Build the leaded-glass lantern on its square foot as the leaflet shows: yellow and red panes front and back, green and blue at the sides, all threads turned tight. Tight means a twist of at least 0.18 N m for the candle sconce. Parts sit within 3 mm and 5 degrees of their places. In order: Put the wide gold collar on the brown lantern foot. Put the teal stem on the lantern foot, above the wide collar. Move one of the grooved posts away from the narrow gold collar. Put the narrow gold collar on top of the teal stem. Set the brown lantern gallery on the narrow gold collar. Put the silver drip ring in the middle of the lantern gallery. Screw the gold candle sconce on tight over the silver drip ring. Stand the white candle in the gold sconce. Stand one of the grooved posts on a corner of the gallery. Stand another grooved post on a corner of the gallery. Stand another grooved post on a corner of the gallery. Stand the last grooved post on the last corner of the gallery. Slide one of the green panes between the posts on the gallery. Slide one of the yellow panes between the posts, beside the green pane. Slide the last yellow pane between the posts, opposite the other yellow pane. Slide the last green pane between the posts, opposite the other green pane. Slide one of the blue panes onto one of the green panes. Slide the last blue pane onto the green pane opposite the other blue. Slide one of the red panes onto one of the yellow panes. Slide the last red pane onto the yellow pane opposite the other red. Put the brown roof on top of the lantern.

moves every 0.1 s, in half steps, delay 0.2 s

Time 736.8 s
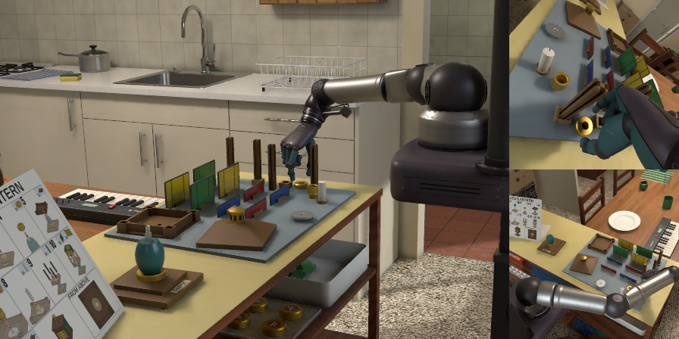C515 R528641757500600500426500433031t515516624i515578625m506544575r490541566l479539559e601575712

R501526498
R501516498
hold
hold
hold
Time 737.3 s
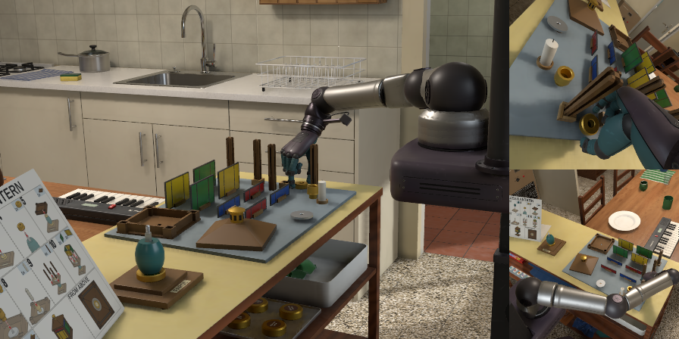C515 R528647757500600500426500433031t515516624i515578625m506544575r490541566l479539559e601578712

Rt500505500i500495500
hold
Rt500505500i500495500
Rt500504500i500495500
Rt500504500i500495500
Rt500504500i500495500
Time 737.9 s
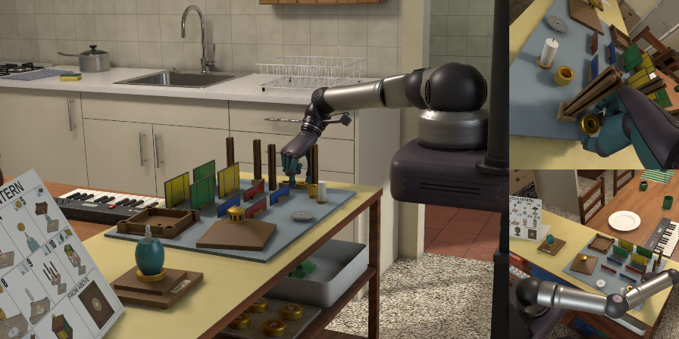C515 R528647757500600500426500433023t515520624i515573625m507544575r490541566l479539559e600578712

Rt500501500i500501500
Rt500503499i500496499m500500499
Rt500508498i501491498m500500497r500500498l500501498
Rt501511497i502487497r500500497l501500497
Ri502489498m500500497l501500497
Rt501511498i502489498m500500497r500500497l501501497
R501494498i501489498m500500497r500500497l501500498
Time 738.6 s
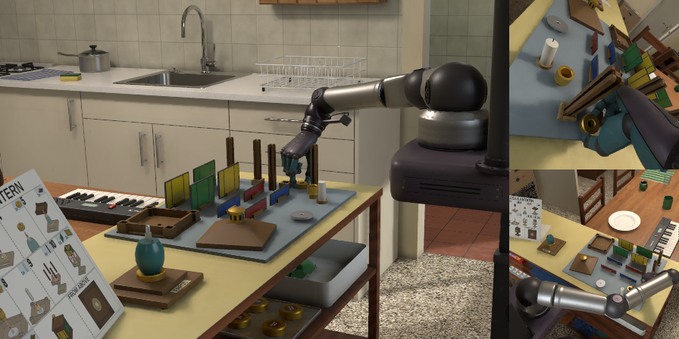C515 R528647757500600500426500433019t515523624i515570625m507544572r490541564l479539558e600578712

R501474498m500500497l500500498
R499448497m500500497r500500497l500500498
R498412492
R494388483500498500500m500500497r500501497l500501498e520442502
R485378464500496500500e521440503
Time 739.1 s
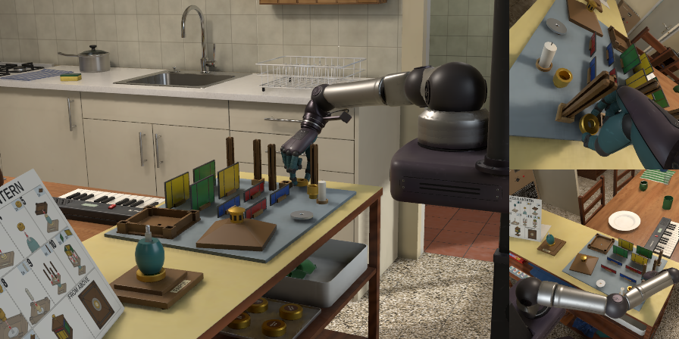C515 R528643757500600500426500433019t515523624i515570625m507544568r490541560l479539554e601576712

R474382444500492500500m500500497l500501498e522444498
R461398421500490500500m500501498r499501499
R456412407500486500500
R449430394500484500500
R445438389500484500500r500501499l500501500e495466497
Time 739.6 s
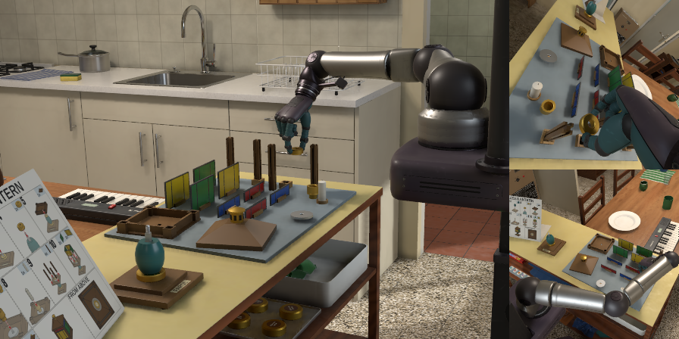C515 R523619748500600500429500430019t515523624i515570625m507544564r490542557l478541551e606563712

R443450384498482499500e485476498
R442458381498480499500e475482500
R441466380499478502500
R440472378499476502500
R440476378499476502500
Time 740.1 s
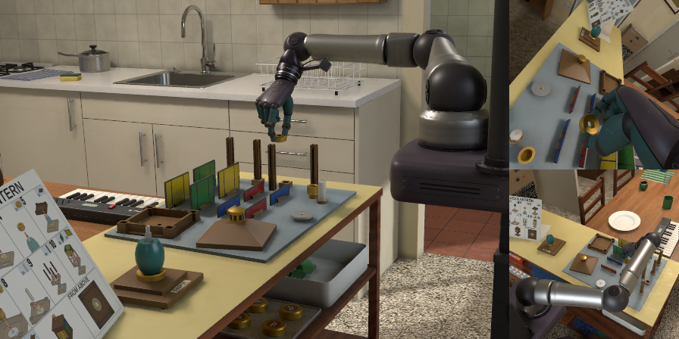C515 R511606724501600500439500421019t515523624i515570625m507545563r490543556l478542551e605555711

R438480377500474500500e441490499
R440484378500474500500e432496499
R440488378500474500500
R440492378497474501500
R440494378499474502500
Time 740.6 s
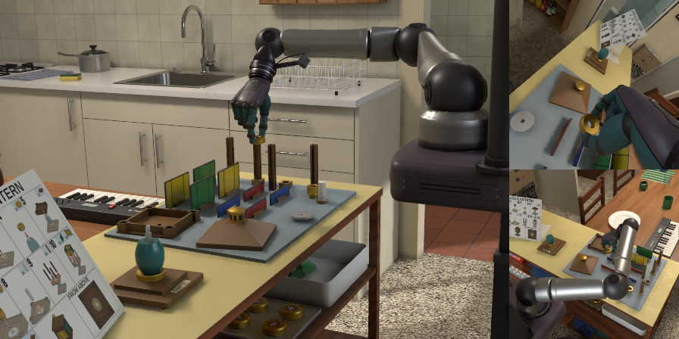C515 R497601697500600500455500411019t515523624i515570625m507545563r490543556l478542551e594551711

R439496375499472502500e408502484
R441498376500472500500e402504478
R440502378500474500500e396510472
R440504378500474500500
R440506378499474502500
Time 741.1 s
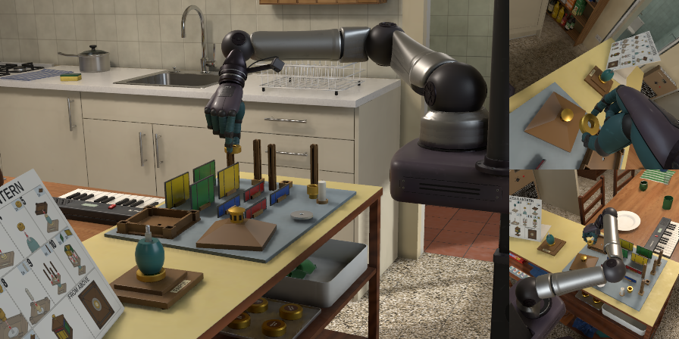C515 R484600670500600500474500403019t515523624i515570625m507545563r490543556l478542551e574550708

R440506378499474502500
R440508378499476502500e392514443
R440510378500476500500
R442514378500478500500
R442516378499478502500
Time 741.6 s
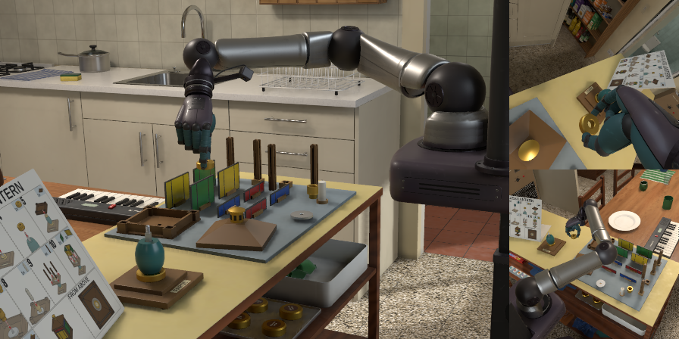C515 R470602643500600500494500400019t515523624i515570625m507545563r490543556l478542551e551551698

R443518379499478502500e405520411
R442520381499480502500e407522400
R443524384500482500500e415526393
R446528388499484502500e423528391
R456532407499488502500
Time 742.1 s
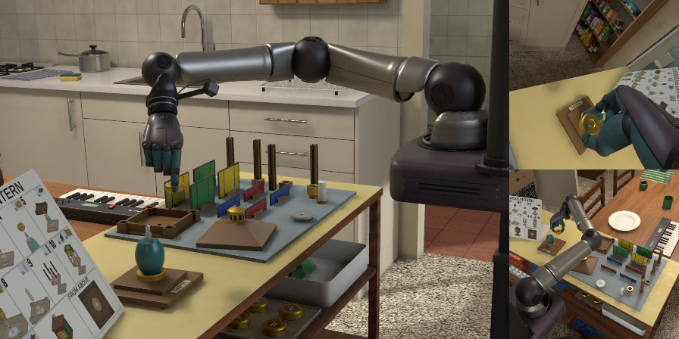C515 R456606616501600499512499401019t515523624i515570625m507545563r490543556l478542551e529555680

R468532430499490502500
R482522463
hold
R501500498
hold
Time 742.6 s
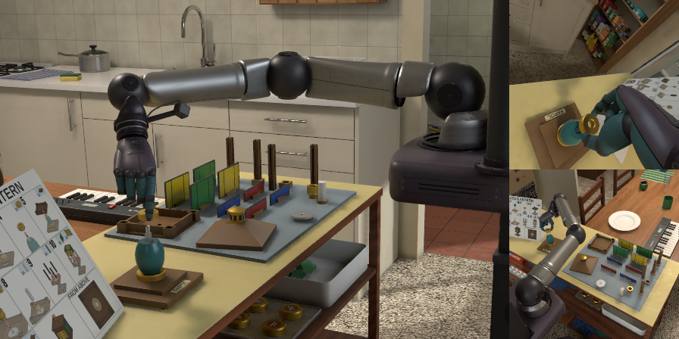C515 R446613596501600499521499402019t515523624i515570625m507545563r490543556l478542551e517560660

hold
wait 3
R505496503
hold
hold
R503498502
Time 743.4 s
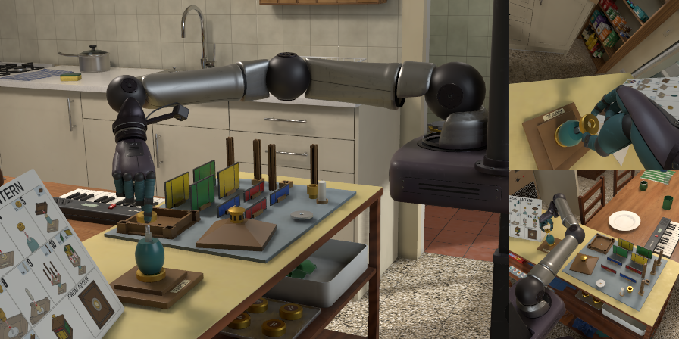C515 R446613596501600499521499402019t515523624i515570625m507545563r490543556l478542551e516560660

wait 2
R502504501
R501512503499500502500
R501516503
R503516504
R503516502
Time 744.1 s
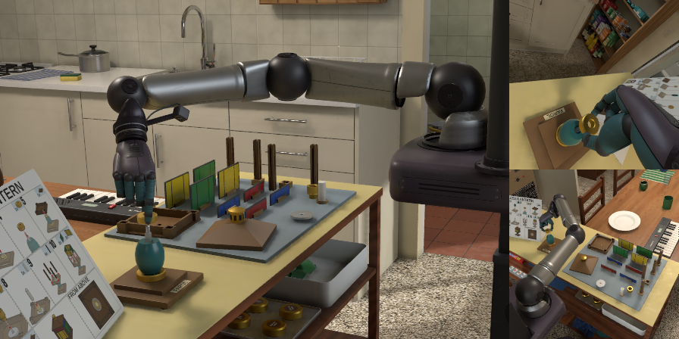C515 R446614596500600499521499402019t515523624i515570625m507545563r490543556l478542551e517561660

R504520500
R503526499
R503530499
R502530501
R503524502
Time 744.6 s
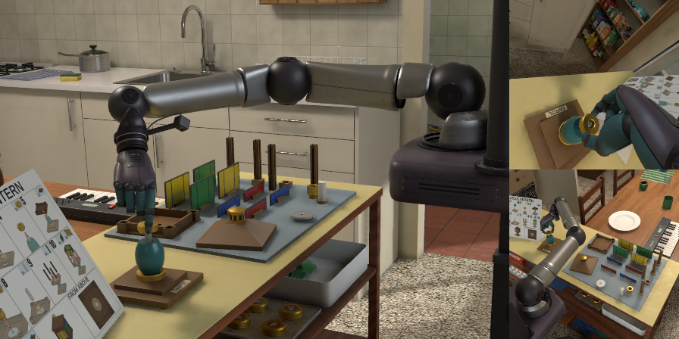C515 R446619596500600499521499402019t515523624i515570625m507545563r490543556l478542551e517563660

R503514502t502510498m500500499
hold
hold
Rt501505499i501494499
Rt499500500i500500501m500500501
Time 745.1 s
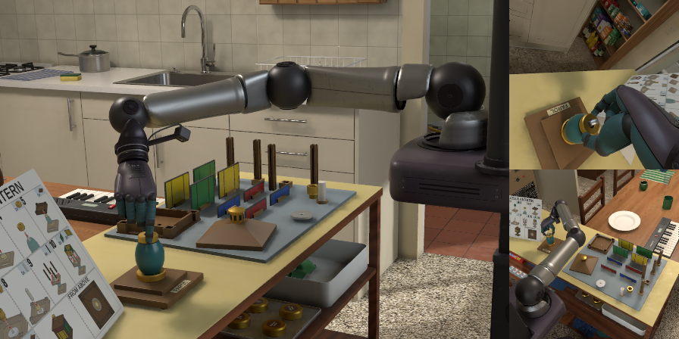C515 R446624596500600499521499402020t515523624i515570625m507545562r490543556l478542551e516565660

R504498500t500498500i500502500
R503494502t500496500i500504500
R503470506500502500500t500493500i500508499m500499503r500499502l500499501
R501444514500506500500i500507500m500499506r500498504l500500503e506480510
R500426537500518500500i500504500m500499507r500499503l500499504
R500428557500530500500m500500506r500499506l501497504
R499442572500540500500m500500505l501498505
R500462575500544500500r500499505
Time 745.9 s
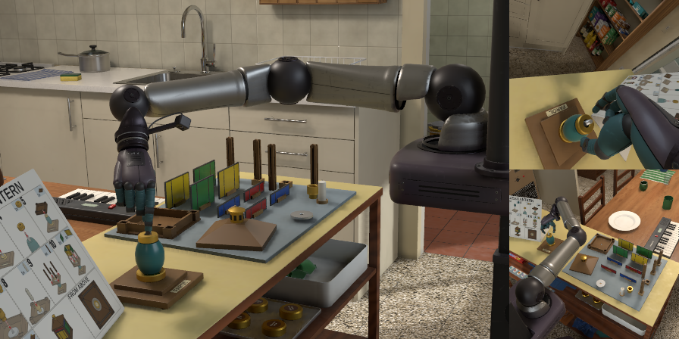C515 R446617599500600499517499402031t515516624i515579626m507543569r490541559l478541554e518562662

R500482571500544500500r500500502
R500492566500544500500m500500501r500500502l500500502e543486558
R499498564500544500500e542494555
R500500562500546500500e543490551
R499504559500546500500
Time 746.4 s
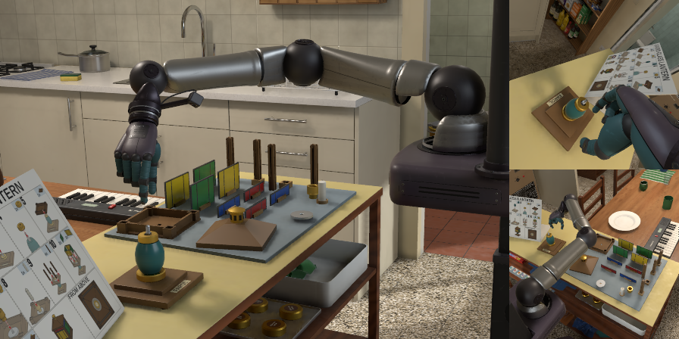C515 R445609614500600499485499401031t515515624i515579626m507543574r490540565l478539559e527555677

R500506557500546500500
R499506556499544502500
R499508556499544502500
R499510555500544500500
R500512553500544500500
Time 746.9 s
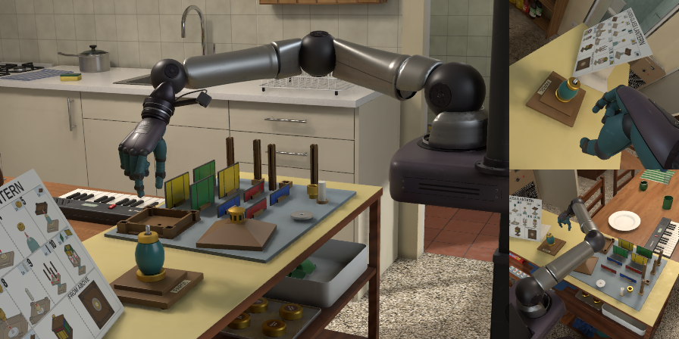C515 R444610627500600499451499413031t515515624i515579626m507543574r490540566l478539560e536552687

R500512553500544500500e530472516
R500512553502546501500e527470513
R499514555502546501500
R499514552502544501500
R499516552500544500500
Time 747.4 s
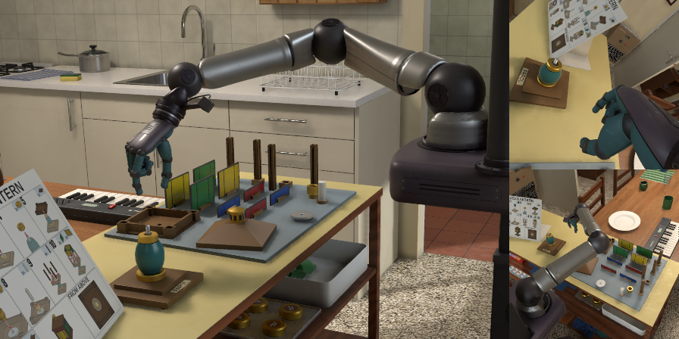C515 R443613640500600499425499434031t515515624i515579626m507543574r490540566l478539560e544545691

R499518552500544500500
R498520554500546500500
R499520555500546500500
R499522555500544500500
R499524556502544501500e489462471
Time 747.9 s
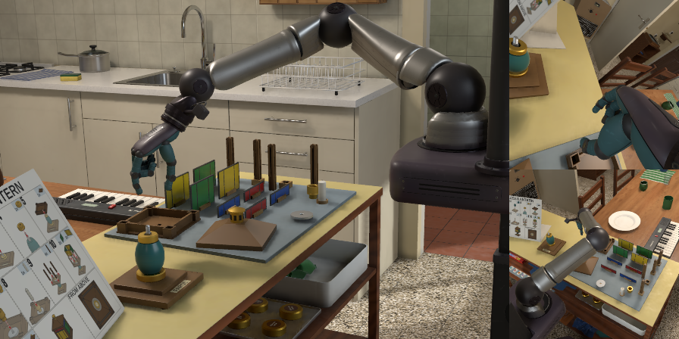C515 R442617651500600499407499464031t515515624i515579626m507543574r490540566l478539560e547536690

R499526559502544501500
R498526561500546500500
R499528564500546500500
R497532567500546500500
R497540571502544501500
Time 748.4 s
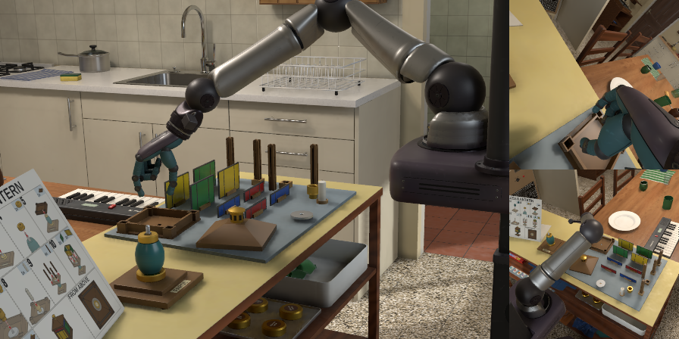C515 R442623664500600500400500498031t515515624i515579626m507543574r490540566l478539560e545527684

R498548574502544501500
R498552565502538501500
R499552555500528500500e468528484
R500536532500516500500e480526496
R502518517e490516501
